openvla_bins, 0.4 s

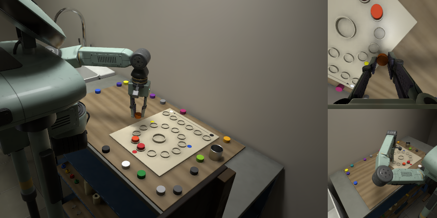R -111 14 1120, -9 85 52, -99 -14 6, 28. Base. Camera 678, 9 -86 -51

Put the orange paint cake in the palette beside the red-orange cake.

128 159 94 127 122 125 43 128 128 128
